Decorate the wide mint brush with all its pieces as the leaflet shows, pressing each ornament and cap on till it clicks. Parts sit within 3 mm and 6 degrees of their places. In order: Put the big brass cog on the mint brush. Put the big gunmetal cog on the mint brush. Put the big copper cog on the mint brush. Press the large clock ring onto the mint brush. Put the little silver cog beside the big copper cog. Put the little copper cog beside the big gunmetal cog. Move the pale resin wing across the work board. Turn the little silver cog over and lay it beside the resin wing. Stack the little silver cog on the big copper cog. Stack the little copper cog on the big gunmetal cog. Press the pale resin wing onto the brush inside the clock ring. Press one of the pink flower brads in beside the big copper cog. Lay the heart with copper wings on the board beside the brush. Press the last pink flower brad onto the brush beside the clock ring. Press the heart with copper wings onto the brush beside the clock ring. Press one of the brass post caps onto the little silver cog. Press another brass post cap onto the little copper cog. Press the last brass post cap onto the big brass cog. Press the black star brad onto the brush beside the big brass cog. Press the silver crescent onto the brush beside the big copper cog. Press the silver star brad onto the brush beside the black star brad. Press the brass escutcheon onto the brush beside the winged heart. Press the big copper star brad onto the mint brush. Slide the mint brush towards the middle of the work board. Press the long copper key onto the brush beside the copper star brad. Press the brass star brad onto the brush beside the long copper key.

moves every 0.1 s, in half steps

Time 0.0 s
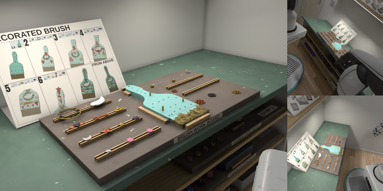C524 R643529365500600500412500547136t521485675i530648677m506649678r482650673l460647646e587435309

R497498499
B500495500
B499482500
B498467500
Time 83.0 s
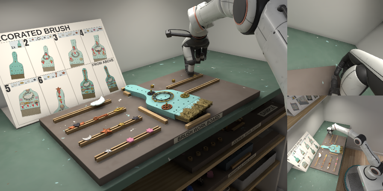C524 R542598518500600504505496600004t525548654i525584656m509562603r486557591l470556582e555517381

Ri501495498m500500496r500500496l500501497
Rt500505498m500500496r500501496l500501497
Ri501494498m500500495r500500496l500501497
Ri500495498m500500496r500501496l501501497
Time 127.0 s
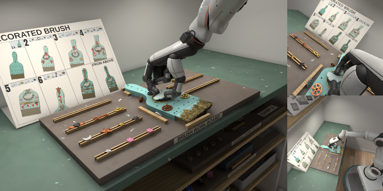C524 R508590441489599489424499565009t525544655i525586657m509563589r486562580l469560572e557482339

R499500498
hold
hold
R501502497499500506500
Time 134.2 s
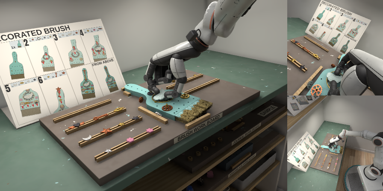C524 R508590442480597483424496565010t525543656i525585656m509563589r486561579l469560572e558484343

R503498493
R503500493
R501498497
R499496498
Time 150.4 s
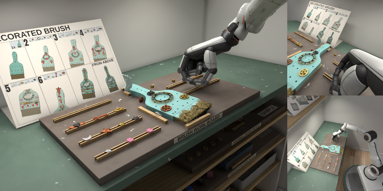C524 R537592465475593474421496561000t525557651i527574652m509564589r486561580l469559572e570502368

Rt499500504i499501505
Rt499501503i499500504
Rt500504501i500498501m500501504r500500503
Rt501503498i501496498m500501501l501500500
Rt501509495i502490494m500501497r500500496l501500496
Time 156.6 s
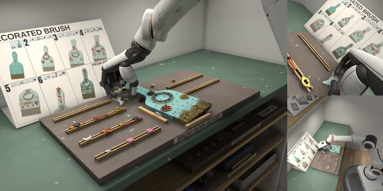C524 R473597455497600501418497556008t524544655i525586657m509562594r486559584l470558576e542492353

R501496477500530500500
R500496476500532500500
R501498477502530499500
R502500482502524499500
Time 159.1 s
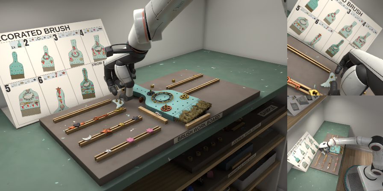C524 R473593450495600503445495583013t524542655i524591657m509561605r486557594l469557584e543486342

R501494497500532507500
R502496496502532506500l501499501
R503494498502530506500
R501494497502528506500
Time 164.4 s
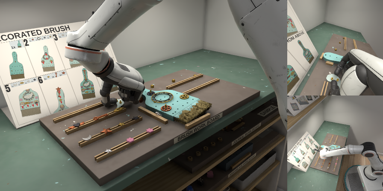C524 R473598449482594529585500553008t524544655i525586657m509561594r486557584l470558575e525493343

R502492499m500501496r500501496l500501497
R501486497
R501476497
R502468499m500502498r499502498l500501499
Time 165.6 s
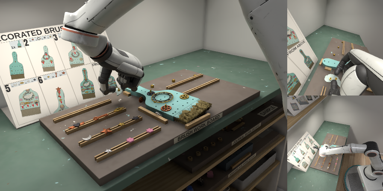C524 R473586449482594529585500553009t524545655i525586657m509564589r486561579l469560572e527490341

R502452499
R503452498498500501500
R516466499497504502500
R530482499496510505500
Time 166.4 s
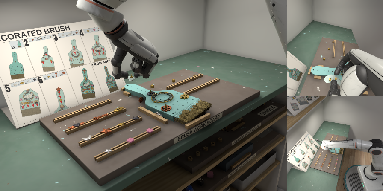C524 R486576447477594525592513537009t524545655i525585657m509564589r486561579l469560572e535486338

R560488486487526516500
R558492482486526515500
R556496479486524515500t501509496
R551500480486524515500
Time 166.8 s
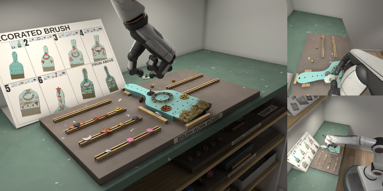C524 R497575444469593521595527518008t524545655i525585657m509564589r486561579l469560572e541484336

R549498479484524516500
R545500477484522516500
R541500475484522516500
R538498474486524515500
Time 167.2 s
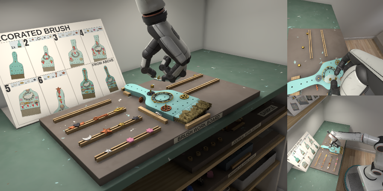C524 R506575439461591517592540497008t524545655i525586657m509564589r486561579l469560572e546482334

R535498476484524516500
R530500477484522516500
R528500476484520516500
R526500478485520517500
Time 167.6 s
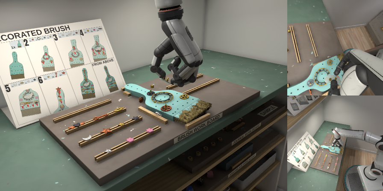C524 R512574433453587515584549478008t524545655i525586657m509564589r486561579l469560572e550481333

R524500479485522517500
R521500481485522517500
R516500482484520518500
R515502483485520520500
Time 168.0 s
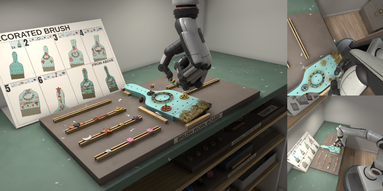C524 R516574430443581514571557459008t524545655i525586657m509564589r486561579l469560572e554480333

R513502487485520520500
R512500489485520520500
R512502492486520519500
R510502493485520520500
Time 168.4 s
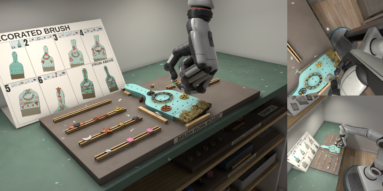C524 R517575428435575515557561445008t524545655i525586657m509564589r486561579l469560572e556480334

R509502496485520520500
R509502499485520520500
R508502502486520522500
R508502504486520522500
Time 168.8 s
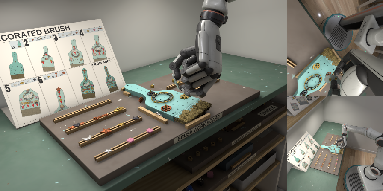C524 R519575428426564519535561429008t524545655i525586657m509564589r486561579l469560572e559482337

R510502508486522522500
R510502510487522523500
R512502514487520523500
R513502515487520523500
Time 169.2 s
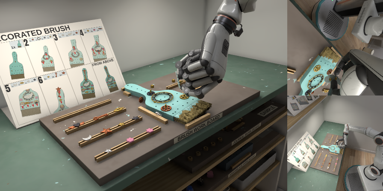C524 R521575431419554525513556418008t524545655i525586657m509564589r486561579l469560572e562483342

R515504519487522523500
R516502520488522525500
R521502524490522524500
R522502526490522524500
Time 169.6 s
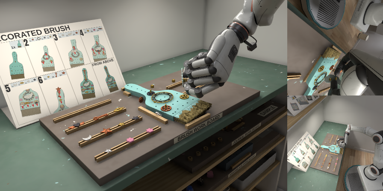C524 R524575437416542534489549413008t524545655i525586657m509564589r486561579l469560572e567486348

R525502526490522524500
R529504529489524527500
R533504531491524526500
R534504532491524526500
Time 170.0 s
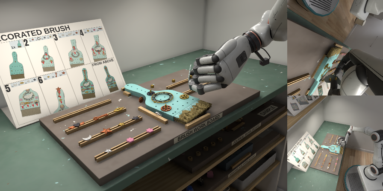C524 R531575445416529546466537414008t524545655i525586657m509564589r486561579l469560572e572490354

R539502532491526526500
R543504531494526526500
R547508531494526526500
R550514531491526526500
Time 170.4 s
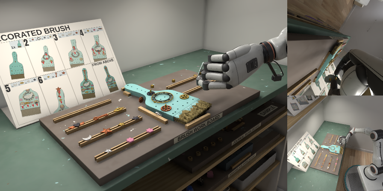C524 R541576453421517560444522420008t524545655i525586657m509564589r486561579l469560572e579495359

R557516534492526527500
R557516531494526526500
R554516526496524522500
R548514521495522518500
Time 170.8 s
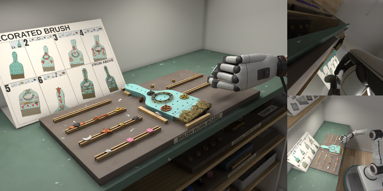C524 R554579460431507572428506430008t524545655i525586657m509564589r486561579l469560572e588502364

R540510516496518515500
R530508511498514511500
R516520506499508506500
R503532501
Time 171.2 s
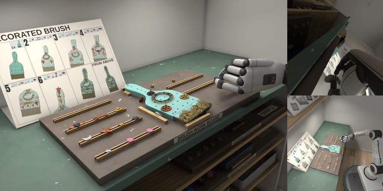C524 R560583463436504577423499436008t524545655i525586657m509564589r486561579l469560572e592506366

R497532499
R499522498
R499512498
hold
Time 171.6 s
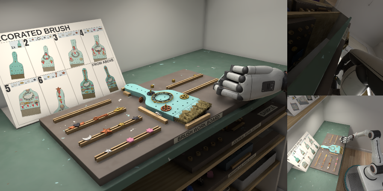C524 R560588463436504577423500436008t524545655i525586657m509564589r486561579l469560572e593509368

hold
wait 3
R496498498
hold
hold
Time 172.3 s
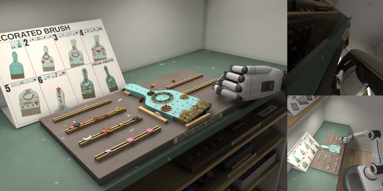C524 R559587463436504577423500436008t524545655i525586657m509564589r486561579l469560572e593509368

hold
R499504498
R499510498
R500510500
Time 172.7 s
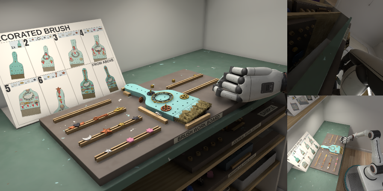C524 R559589463436504577423500436008t524545655i525586657m509564589r486561579l469560572e593509368

R500506500
R501502497
R501502494t501507497i501494498
R501500494t500502499i500498499
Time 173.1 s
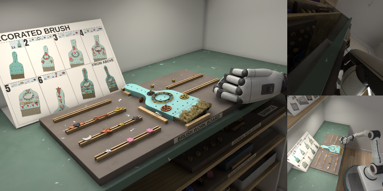C524 R560590463436504577423500436008t524545655i525586657m509564589r486561579l469560572e593510368

Rt500499500i500501500
R501498497t500498500
R501500497t500497500i500503500
R501500497t500495500i499506500m500499505r500498503l501498503
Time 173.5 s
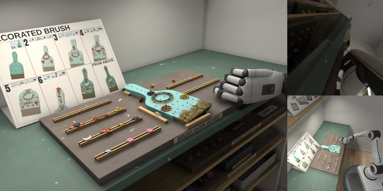C524 R560590462436504577423500436012t524543655i525588657m509564589r486561579l469560572e593510368

Rt499490500i498511499m500499508r500498505l500498505
Rt499492500m500499508r500495507l501497508
R499498498i499506500m499500509r500498508
R499496498t500499500m499499508r500500506l500500504
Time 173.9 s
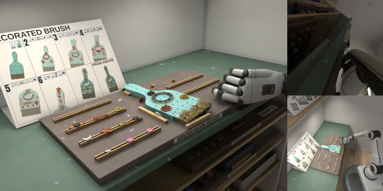C524 R560590462436504577423500436024t523535655i524598656m509562600r486557588l469556580e593510368

R499492498i500501500m500499506r500501505l500500502
R499482498m500500503r500500503l500500502
R499470498r500500503l501500502
R499456498m500500501r500500502l501500502
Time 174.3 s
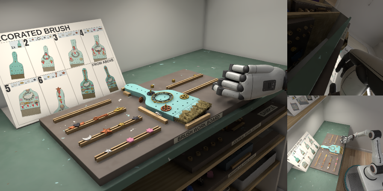C524 R560585462437504577423500437025t524534655i524599656m509562605r486557593l469556583e593508367

R499448498
R499464498l500499501
Rl500499501
R500500500501500502500
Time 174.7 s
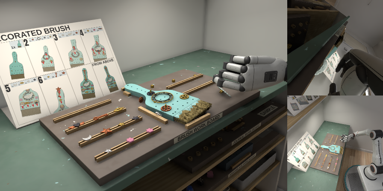C524 R560579462437504577423500436024t524534655i524599656m509562605r486557593l469556584e591504364

hold
R497498499502500499500t500504500i500497500
R491494497507498495500t501506500i501492500
R483490497512496492500i501490500
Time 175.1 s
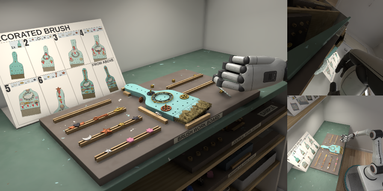C524 R559579462436502577423503436018t524539655i524594656m509562605r486557593l469555584e591504364

R478486496515496487500i501495500
R475484495520494484500i500496500
R471480493525492483500t500501500i500498500
R470478491528490481500t500502500
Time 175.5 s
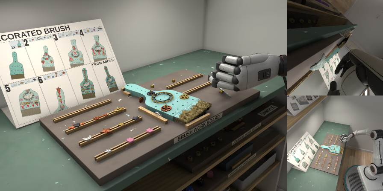C524 R553575461432498574428523435013t525541655i525589657m509562605r486557593l469555584e587500361

R467478491530490480500t500504500
R467480491530488480500t500501499i500498499
R470480491528488481500t500503499i501495499m500500498r500500498l501500498
R469480490529488483500t500499500i500499500m500500501r499500500l501500500
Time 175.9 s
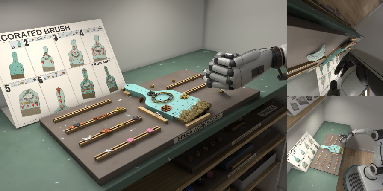C524 R546571459426492566439548437009t525544654i525586656m509561604r486557593l470555584e583495358

R468480488529488483500t500503499i500498499m500500499r500500499l501500499
R470480489529488483500t500501501i500502501m500500502r500500501l500500501
R470480489531486481500i500501500r500500501
R469482487531486481500
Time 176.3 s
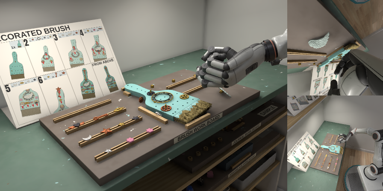C524 R539566456418488556452569446008t525545655i525588657m509561606r486557593l470555584e578491353

R471484486529486483500
R471486486528486484500
R474488486528486484500
R471488486528486484500
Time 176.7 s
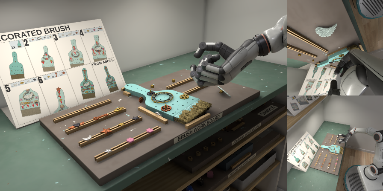C524 R533564453411488545467585458008t525545655i525588656m509561606r486557594l470555584e575488349

R473490485528486484500
R474490484528484484500
R474492484528484484500
R474494484528484484500
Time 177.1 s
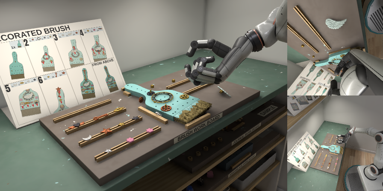C524 R527562449406490531482595475008t525545655i525588656m509561606r486557594l470555584e571486345

R473496482529484485500
R475496481527484486500
R476496482526482485500
R479498483526482485500
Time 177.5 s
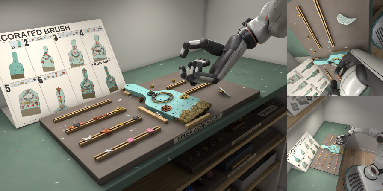C524 R521562445402496517495600494008t525545655i525588656m509561606r486557594l470555584e569483341

R478496481526482485500
R478496481526482485500
R478496481527482486500
R480498482527482486500
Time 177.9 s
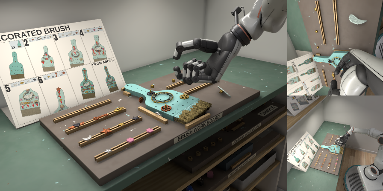C524 R516562440400505503505599514008t525545655i525588656m509561606r486557594l470555584e566482337

R482496481527482486500
R482496481528482484500
R483496482526482485500
R483494482527480486500
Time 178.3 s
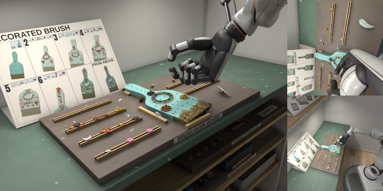C524 R513563436402516491512593536008t525545655i525588656m509561606r486557594l470555584e564480332

R483496482527480486500
R485496481526480485500
R485498481526480485500
R486498483526480485500
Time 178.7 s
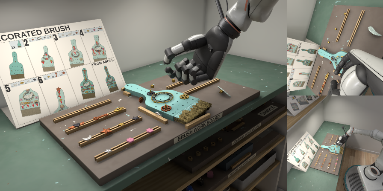C524 R510563432407530480515582556008t525545655i525588656m509561606r486557594l470555584e563478327

R486502483524480486500
R488504482524480486500
R490506482524480486500
R490506485524480486500
